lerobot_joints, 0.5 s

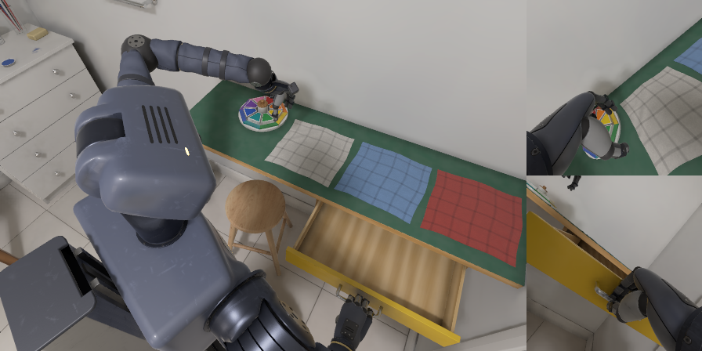R joints 18 78 -96 123 -83 -61 133, 333 -263 758, 62 19 -76, 73 24 65, 0, tips 14 39 124, 18 52 124, 4 51 125, -13 56 121, -29 53 110. L joints 117 53 -119 107 70 -65 74, 578 267 986, -3 -2 -100, -97 -23 3, 65, tips 15 -7 124, 23 -87 125, 7 -87 126, -10 -40 66, -22 -39 59. Torso joints 651. Base. Camera 39 -277 1643, 38 47 -80, 74 -67 -5
{"right_j1.pos": 18.1, "right_j2.pos": 78.2, "right_j3.pos": -95.8, "right_j4.pos": 123.4, "right_j5.pos": -83.3, "right_j6.pos": -60.9, "right_j7.pos": 132.8, "right_grip.pos": 0, "right_thumb_x.pos": 14.1, "right_thumb_y.pos": 38.5, "right_thumb_z.pos": 123.7, "right_index_x.pos": 17.8, "right_index_y.pos": 51.8, "right_index_z.pos": 124.2, "right_middle_x.pos": 3.8, "right_middle_y.pos": 51.4, "right_middle_z.pos": 125.1, "right_ring_x.pos": -12.7, "right_ring_y.pos": 55.7, "right_ring_z.pos": 121.3, "right_little_x.pos": -28.7, "right_little_y.pos": 52.6, "right_little_z.pos": 109.7, "left_j1.pos": 117.4, "left_j2.pos": 52.9, "left_j3.pos": -119.3, "left_j4.pos": 107.4, "left_j5.pos": 69.5, "left_j6.pos": -64.9, "left_j7.pos": 73.6, "left_grip.pos": 67, "left_thumb_x.pos": 15.3, "left_thumb_y.pos": -7.1, "left_thumb_z.pos": 124.2, "left_index_x.pos": 23.3, "left_index_y.pos": -86.6, "left_index_z.pos": 125.4, "left_middle_x.pos": 6.6, "left_middle_y.pos": -86.8, "left_middle_z.pos": 125.6, "left_ring_x.pos": -9.7, "left_ring_y.pos": -40.3, "left_ring_z.pos": 65.9, "left_little_x.pos": -21.7, "left_little_y.pos": -39.3, "left_little_z.pos": 59.2, "t1.pos": 650.6, "forward.pos": 0.0, "left.pos": 0.0, "turn_left.pos": 0.0}

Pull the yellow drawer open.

{"right_j1.pos": 16.6, "right_j2.pos": 79.4, "right_j3.pos": -96.7, "right_j4.pos": 124.0, "right_j5.pos": -85.1, "right_j6.pos": -62.8, "right_j7.pos": 134.2, "right_grip.pos": 0, "right_thumb_x.pos": 15.3, "right_thumb_y.pos": 70.6, "right_thumb_z.pos": 107.7, "right_index_x.pos": 19.2, "right_index_y.pos": 37.3, "right_index_z.pos": 117.5, "right_middle_x.pos": 4.2, "right_middle_y.pos": 47.3, "right_middle_z.pos": 122.9, "right_ring_x.pos": -12.5, "right_ring_y.pos": 54.4, "right_ring_z.pos": 120.8, "right_little_x.pos": -28.7, "right_little_y.pos": 46.6, "right_little_z.pos": 107.5, "left_j1.pos": 117.4, "left_j2.pos": 53.0, "left_j3.pos": -119.3, "left_j4.pos": 107.6, "left_j5.pos": 69.5, "left_j6.pos": -65.0, "left_j7.pos": 73.8, "left_grip.pos": 68, "left_thumb_x.pos": 15.4, "left_thumb_y.pos": -6.7, "left_thumb_z.pos": 124.2, "left_index_x.pos": 23.3, "left_index_y.pos": -86.5, "left_index_z.pos": 125.4, "left_middle_x.pos": 6.2, "left_middle_y.pos": -86.9, "left_middle_z.pos": 125.8, "left_ring_x.pos": -9.7, "left_ring_y.pos": -40.2, "left_ring_z.pos": 66.0, "left_little_x.pos": -21.5, "left_little_y.pos": -39.4, "left_little_z.pos": 59.2, "t1.pos": 650.9, "forward.pos": 0.0, "left.pos": 0.0, "turn_left.pos": 0.0}
